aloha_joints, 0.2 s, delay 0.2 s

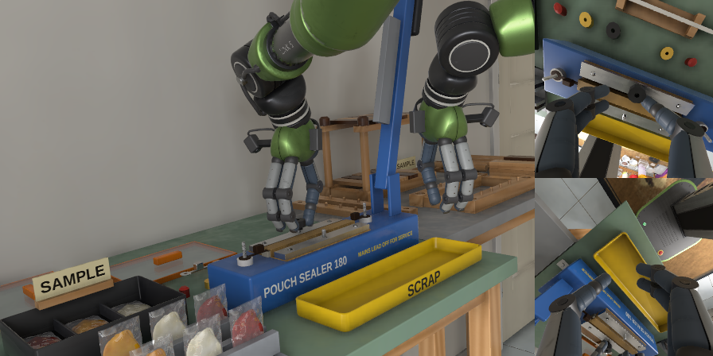R joints -30 -23 104 -38 -64 -108, 332 -146 103, 0 0 -100, -87 49 0, 35, tips 0 -27 146, 12 25 146, -12 25 146. L joints -22 8 74 29 -63 118, 476 18 90, -4 12 -99, 25 -96 -12, 44, tips 0 33 146, 12 -28 146, -12 -28 146. Torso joints 830. Base. Camera -113 570 292, 75 -64 -17, -66 -75 -9
[-0.391, 0.133, 1.284, 0.513, -1.106, 2.061, 0.35, 0.000, 0.033, 0.146, 0.012, -0.028, 0.146, -0.012, -0.028, 0.146, -0.526, -0.401, 1.815, -0.668, -1.117, -1.889, 0.27, 0.000, -0.027, 0.146, 0.012, 0.025, 0.146, -0.012, 0.025, 0.146, 0.830, 0.000, 0.000, 0.000]

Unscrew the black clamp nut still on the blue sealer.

[-0.347, 0.196, 1.209, 0.521, -1.106, 2.016, 0.30, 0.000, 0.026, 0.145, 0.012, -0.028, 0.146, -0.012, -0.028, 0.146, -0.527, -0.404, 1.818, -0.669, -1.117, -1.887, 0.27, 0.000, -0.026, 0.146, 0.012, 0.025, 0.146, -0.012, 0.025, 0.146, 0.830, 0.000, 0.000, 0.001]
